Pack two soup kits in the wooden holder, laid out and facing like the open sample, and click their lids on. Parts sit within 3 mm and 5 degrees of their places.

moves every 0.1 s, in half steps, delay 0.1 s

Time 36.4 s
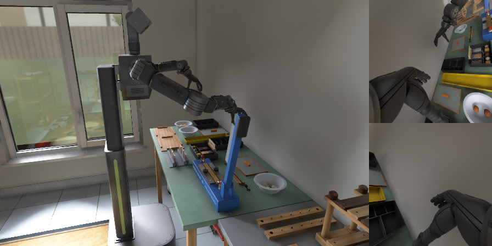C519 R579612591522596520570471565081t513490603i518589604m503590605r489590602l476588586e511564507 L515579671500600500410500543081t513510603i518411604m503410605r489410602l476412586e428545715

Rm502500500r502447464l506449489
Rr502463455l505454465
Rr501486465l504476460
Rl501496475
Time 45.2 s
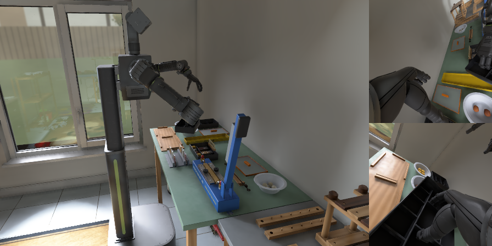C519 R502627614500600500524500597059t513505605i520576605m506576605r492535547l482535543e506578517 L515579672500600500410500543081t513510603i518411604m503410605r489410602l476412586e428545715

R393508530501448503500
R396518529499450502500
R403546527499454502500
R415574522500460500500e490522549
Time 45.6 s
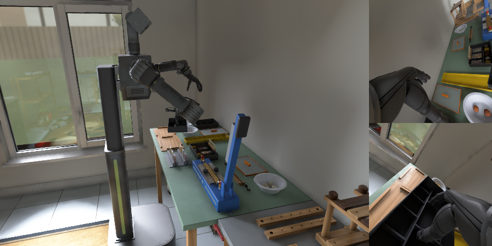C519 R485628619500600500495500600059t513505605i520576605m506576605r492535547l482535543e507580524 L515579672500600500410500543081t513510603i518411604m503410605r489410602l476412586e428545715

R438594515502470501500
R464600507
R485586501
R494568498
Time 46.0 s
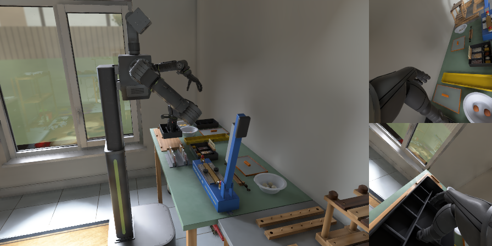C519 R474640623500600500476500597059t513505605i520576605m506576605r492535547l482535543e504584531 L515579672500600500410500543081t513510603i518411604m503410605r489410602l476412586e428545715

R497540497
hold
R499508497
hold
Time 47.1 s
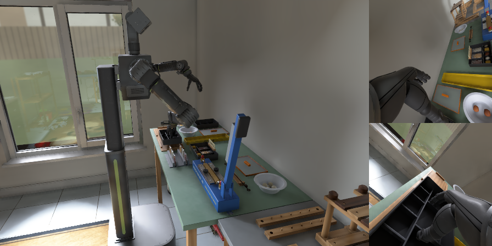C519 R473649622500600500476500597059t513505605i520576605m506576605r492535547l482535543e502587531 L515579672500600500410500543081t513510603i518411604m503410605r489410602l476412586e428545715

R497518497
R497518497
R499518497
R499518497
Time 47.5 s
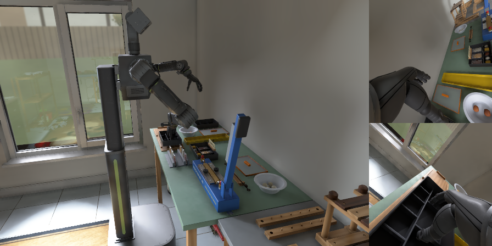C519 R473652622500600500476500597059t513505605i520576605m506576605r492535547l482535543e501588531 L515579672500600500410500543081t513510603i518411604m503410605r489410602l476412586e428545715

R501520498t502516499m499492499r499501500
R499520497
R501518498
R501516498
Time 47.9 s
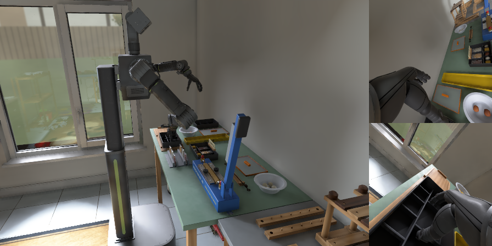C519 R473655622500600500476500597059t513505605i520576605m505576605r491536547l482535543e500589532 L515579672500600500410500543081t513510603i518411604m503410605r489410602l476412586e428545715

hold
R501508498
hold
hold
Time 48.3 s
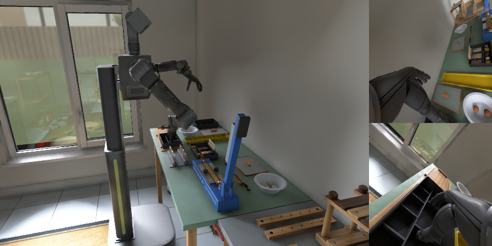C519 R473656622500600500476500597059t513504605i520576605m505576605r491536547l482535543e499589532 L515579672500600500410500543081t513510603i518411604m503410605r489410602l476412586e428545715

hold
Rt500512500i499494501m500494500
Rt500504500i500498500m500498500
Rt500499500i500501500m500501500
Rt500499500i500501500m500501500
Rt500499500i500502500m500502500
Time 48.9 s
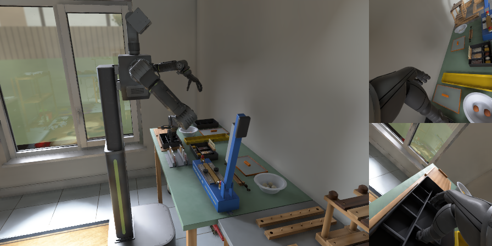C519 R473656622500600500476500597061t513503605i520577606m506577605r491536547l482535543e499589532 L515579672500600500410500543081t513510603i518411604m503410605r489410602l476412586e428545715

Rt500498500i500502500m500502500
Rt500494500i500505500m500505500r500499501l500500501
Rr500499504
Rr500499503l501498504
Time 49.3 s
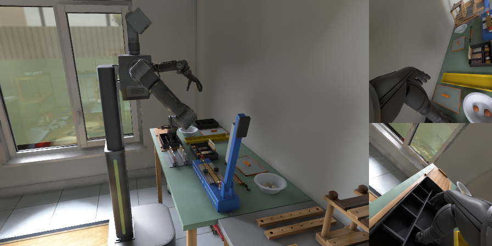C519 R474656622500600500476500597067t513500605i520580606m506580605r491536547l481535543e499589532 L515579672500600500410500543081t513510603i518411604m503410605r489410602l476412586e428545715

Rr500499506l501497504
Rl501499504
Rr500499504l500500503
Rr500500502l500500502
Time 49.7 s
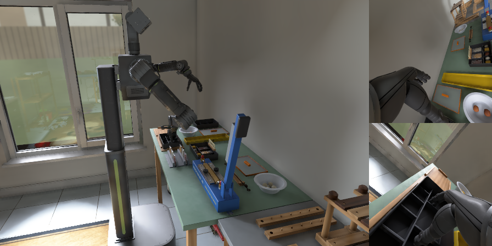C519 R474656622500600500476500597074t513496605i520583606m506583605r491534553l482533547e499589532 L515579672500600500410500543081t513510603i518411604m503410605r489410602l476412586e428545715

hold
Rl500500501
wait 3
Li501500500r500507501l500501501
Lm501500500r500532497l501517506
Li502500500m502500500r501553476l505544499
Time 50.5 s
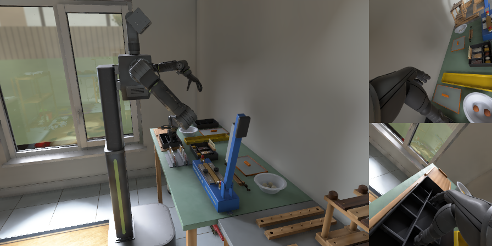C519 R474656622500600500476500597074t513496605i520583606m506583605r491534555l482533550e499589532 L515579672500600500410500543081t513510603i518411604m503410605r489414603l476413586e428545715

Lr502547460l506553476
Lr501524458l504536460
hold
Lr500500493l500499485
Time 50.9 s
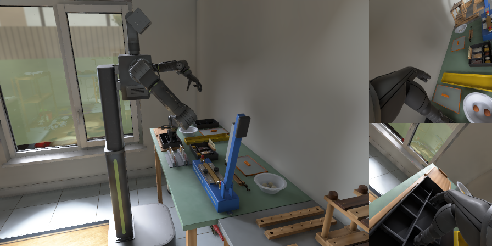C519 R473656622500600500476500597074t513496605i520583606m506583605r491534555l482533550e499589532 L515579672500600500410500543081t513510603i520411604m505410605r491467561l482468560e428545715

Lr501500498l500500496
R498492499 L500508500500498500500t500495501i500504501m500505500r501500498l501500498
R498476499 L506520508500494500500t500487503i500509503m500507501l501500498
R499452496 L514538521500488500500t500499500i500503501m500502500
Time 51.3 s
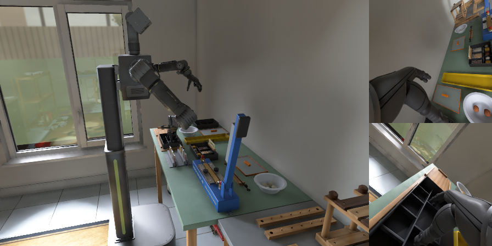C519 R473656622500600500476500597074t513496605i520583606m506583605r491534555l482533550e499589532 L515579672500600500410500543081t513508604i520413605m505413605r492466556l482467551e428545715

R504426489500504500500 L522558537500482500500t500501500i500501500m500501500l500500499
R512420470500514500500 L528578547500476500500t500503499
R525434443500528500500 L535596560501470498500
R537458420500542500500e488484403 L539608566503468499500
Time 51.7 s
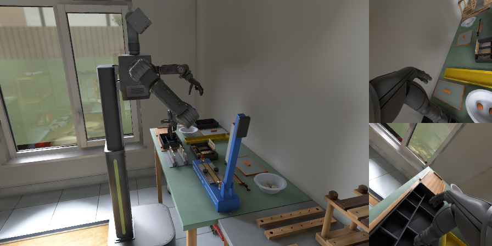C519 R475645620500600500480500598074t513496605i520583606m506583605r491534555l482533550e502587529 L519589678500600499406500533078t513506604i520416606m505415605r492466556l482467550e428548715

R542476404500548500500 L542612571503466499500
R545484401500552500500 L542614571502464501500
R546488399500552500500 L543616573503464499500
R546490399498552499500 L543616573503464499500
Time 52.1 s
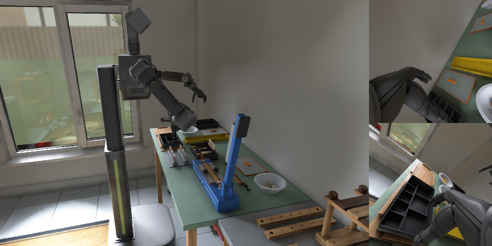C519 R481640606500600500506500600074t513496605i520583606m506583605r491534555l482533550e498585513 L526606689499600499401500515078t513506604i520416605m505415605r492466555l482467550e431554713

R546490399498552499500 L543618573503464499500
R545488401500552500500 L544616571503464499500
R545488401500552500500 L544616571503464499500
R545488401500552500500 L542608569503466499500
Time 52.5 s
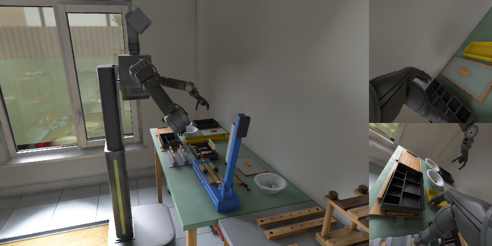C519 R489637590500600500534500594074t513496605i520583606m506583605r491534555l482533550e491581496 L533625701499600499400499496078t513506604i520416605m505415605r492466555l482467550e437563708

R545490401498552499500e464450425 L538598563503470499500
R546490399498552499500e468444430 L531582552503474499500
R545488401499550497500e470440437 L523562539501480498500
R545488401501550498500 L515540526501486498500
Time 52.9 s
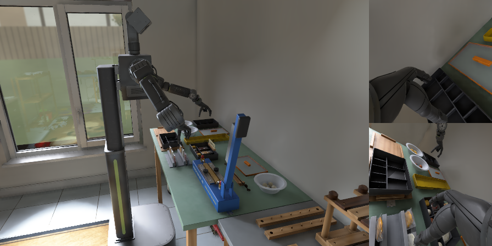C519 R497635574500600500560500580074t513496605i520583606m506583605r491534555l482533550e484574484 L539640711499600500402499480078t513506604i520416605m505415605r492466555l482467550e446571702

R544488401501550498500 L508520513
R545488401500552500500 L503510505
R545488401500552500500
R545488401498552499500
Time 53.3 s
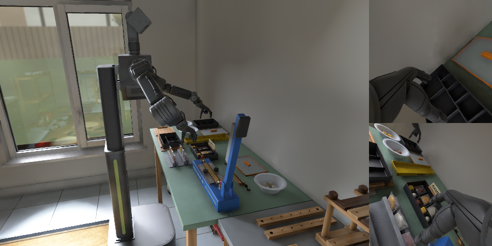C519 R504633559500600500580500560074t513496605i520583606m506583605r491534555l482533550e479564475 L541644714500600500403500475078t513506604i520416605m505415605r492466555l482467550e449573698

R545488403498552499500
R545488403498552499500
R545488401498552499500
R545488401500552500500
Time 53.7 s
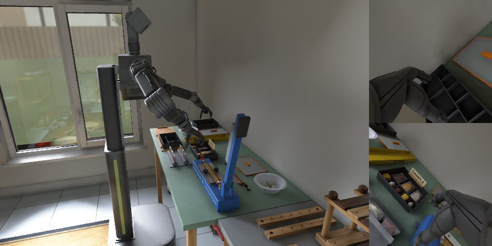C519 R512631543500600500594500535074t513496605i520583606m506583605r491534555l482533550e475554469 L541644714500600500403500475078t513506604i520416605m505415605r492466555l482467550e449573698

R545488401501552498500
R544488407501548498500
R539490414498544499500
R532492429498536499500
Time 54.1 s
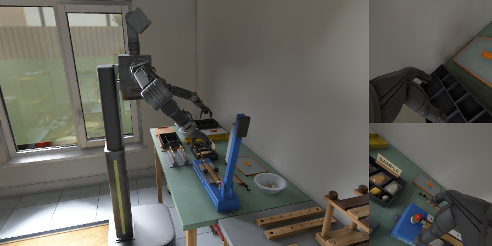C519 R519629528500600501600500507074t513496605i520583606m506583605r491534555l482533550e473545466 L541644714500600500403500475078t513506604i520416605m505415605r492466555l482467550e449573698

R524494447498528499500
R516496465498520499500
hold
hold
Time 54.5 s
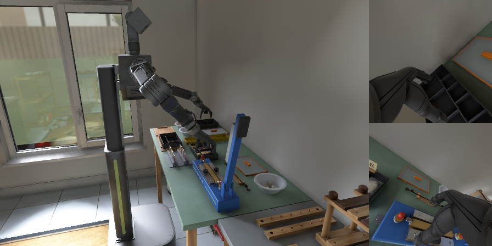C519 R523627519500600500600500492074t513496605i520583606m506583605r491534555l482533550e472541465 L541644714500600500403500475078t513506604i520416605m505415605r492466555l482467550e449573698

hold
hold
R498502499
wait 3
R496502501
hold
hold
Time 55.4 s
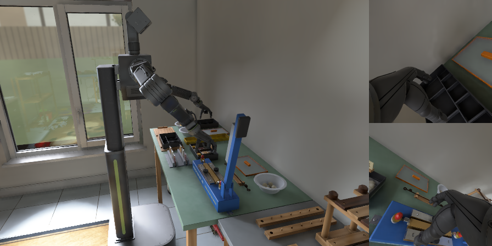C519 R524627518500600500600500491074t513496605i520583606m506583605r491534555l482533550e472541465 L541644714500600500403500475078t513506604i520416605m505415605r492466555l482467550e449573698

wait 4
L497512501
L495526503
L494544504
L494556506502498501500
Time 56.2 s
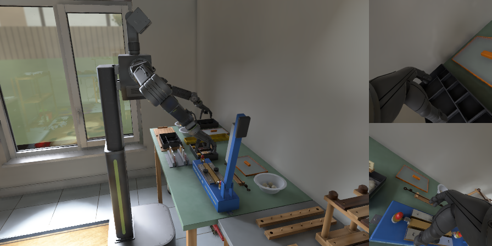C519 R523627519500600500600500491074t513496605i520583606m506583605r491534555l482533550e472541465 L541645714500600500403500475078t513506604i520416605m505415605r492466555l482467550e450574698

L496562505
L497562503
L497552501
L497538501
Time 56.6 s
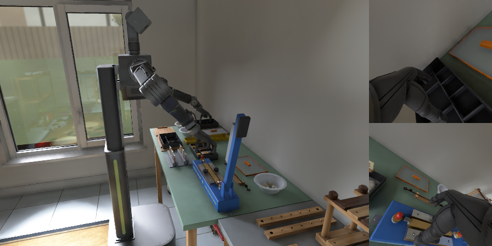C519 R524627519500600500600500491074t513496605i520583606m506583605r491534555l482533550e472541465 L540654715500600500403500474078t513506604i520416605m505415605r492466555l482467550e453577693

L497524501
hold
hold
L500502500
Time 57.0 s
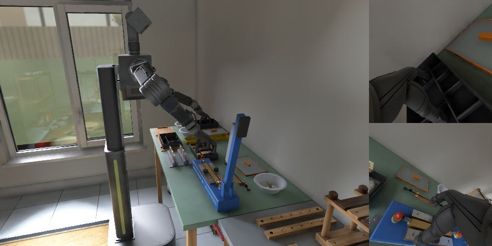C519 R524627519500600500600500491074t513496605i520583606m506583605r491534555l482533550e472541465 L540659715500600501403500474078t513506604i520416605m505415605r492466555l482467550e456579690

hold
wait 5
Lt500493500i500505500m500505500
Lt500488500i500511500m500511500
Lt500489500i500511500m500512500
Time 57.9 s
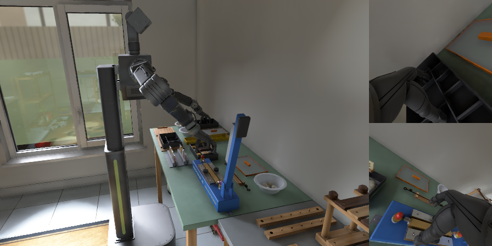C519 R524627519500600500600500491074t513496605i520583606m506583605r491534555l482533550e472541465 L540659715500600501403500474071t513502604i520419606m505418605r492466555l482467550e456579690

Lt500497500i500501500m500501500
Lt500490501i500502501m500501500r499500498l500500499
Lt501482500i499505500m500504499l500500498
Lt501481499i499508500m500508499r500500497l501500498
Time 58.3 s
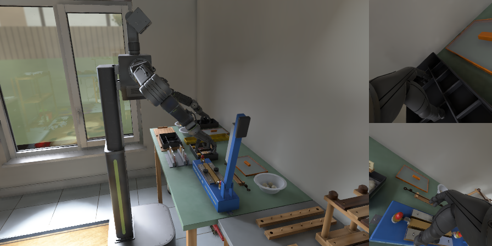C519 R524627519500600500600500491074t513496605i520583606m506583605r491534555l482533550e472541465 L540659715500600501403500474062t513497605i520422606m505422605r492466555l482467549e456579690

Li499511500m500510499l501500498
Lt501482499i500512500m500511499r500500498l501500498
Lr500500498l500500498
Lr500500498l500500498
hold
L499498502i499509500m500509499r500500498l500500498
L499486502
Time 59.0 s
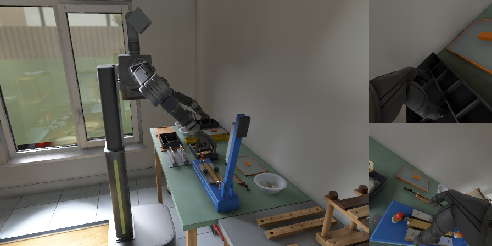C519 R524627519500600500600500491074t513496605i520583606m506583605r491534555l482533550e472541465 L540659715500600501403500474059t513495605i520424605m505424605r492467551l482467546e456579690

L497466501e481478532
L489440496500506500500r500499498l500499499
L474420489500514500500
L451416477498526499500
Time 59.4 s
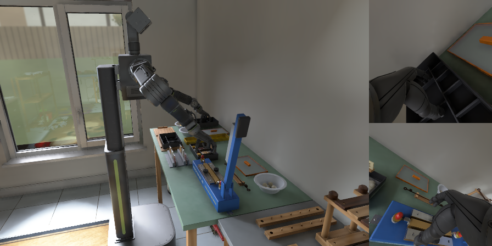C519 R524627519500600500600500491074t513496605i520583606m506583605r491534555l482533550e472541465 L540655715500600501403500475059t513495605i520424605m506424605r492467549l482467544e453577694

L430426464498538499500
L414448454497548501500r499499499l500499499
L409466451499552502500
L406482452499552502500
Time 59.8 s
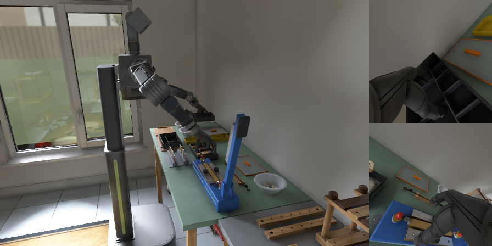C519 R523627519500600500600500491074t513496605i520583606m506583605r491534555l482533550e472541465 L531642710501600501400501492059t513495605i520424605m506424605r492466548l482466543e440570704

L406492452498552499500
L408498453498552499500
L406500452498552499500
L406502452497554501500
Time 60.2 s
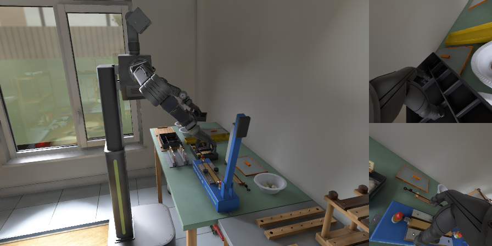C519 R523627519500600500600500491074t513496605i520583606m506583605r491534555l482533550e472541465 L517640703501600501402500520059t513495605i520424605m506424605r491465547l482465543e428563710

L406502452499554502500
L408502453499554502500
L408502453500552500500
L408502453498552499500
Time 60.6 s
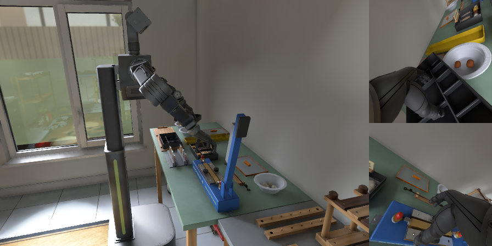C519 R523627519500600500600500491074t513496605i520583606m506583605r491534555l482533550e472541465 L502640695500600501412500547059t513495605i520424605m506424605r491465547l482465543e420558712

L408502453498552499500
L408500453497552501500
L408500453497552501500
L408502453499554502500
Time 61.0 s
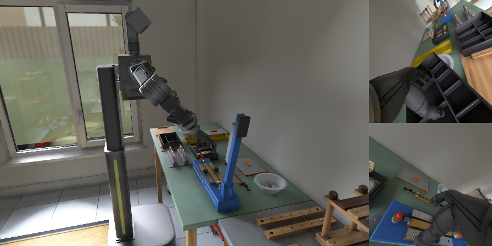C519 R523627519500600500600500491074t513496605i520583606m506583605r491534555l482533550e472541465 L488640688501600501429500570059t513495605i520424605m506424605r491465547l482465543e414553713

L408504453500554500500
L408506453500554500500
L410512453498550499500
L419532458497546501500
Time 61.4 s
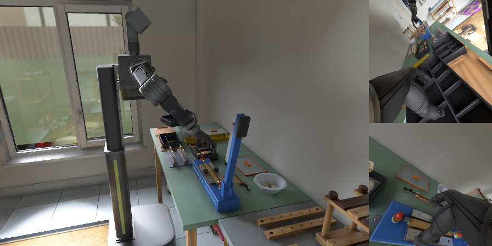C519 R523627519500600499600500491074t513496605i520583606m506583605r491534555l482533550e472541465 L474640680501600501452500588059t513495605i520424605m506424605r491465547l482465543e411548714

L434550465497538501500
L455558477500526500500
L475552487500514500500
L489536494
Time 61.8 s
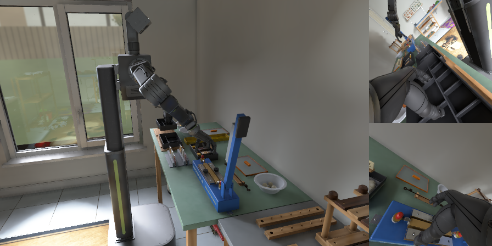C519 R523627519500600500600500491074t513496605i520583606m506583605r491534555l482533550e472541465 L463646674501600500473501596059t513495605i520424605m506424605r491465547l482465543e410551713

hold
R498502499 L498508499
hold
hold
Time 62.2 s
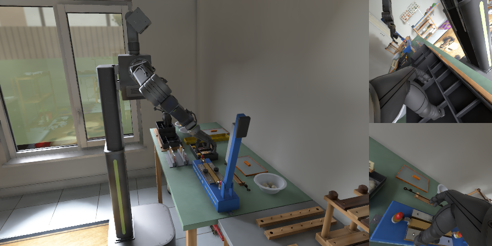C519 R524627519500600500600500491074t513496605i520583606m506583605r491534555l482533550e472541465 L461650674501600500475500597059t513495605i520424605m506424605r491465547l482465543e410554712

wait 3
L492510504
L487518508
L487522508
L491522503
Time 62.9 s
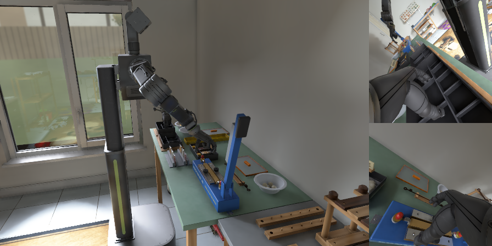C519 R524627519500600500600500491074t513496605i520583606m506583605r491534555l482533550e473541465 L460652674501600500475500597059t513495605i520424605m506424605r491465547l482465543e410554712

L496520501e506504500
L498520499
L500520500
L500520500
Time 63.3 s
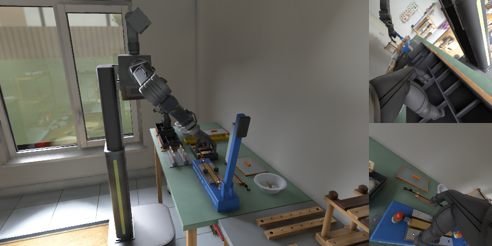C519 R523627519500600499600500491074t513496605i520583606m506583605r491534555l482533550e472541465 L460655675501600500475501597059t513495605i520424605m506424605r491465547l482465543e410556712

L500518500
L500516500
hold
hold
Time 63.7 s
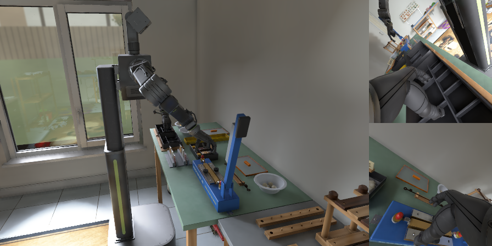C519 R523627519500600500600500491074t513496605i520583606m506583605r491534555l482533550e472541465 L460657675501600500475500597059t513495605i520424605m506424605r491465547l482465543e411558711

hold
hold
L499502502
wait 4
L498502499
hold
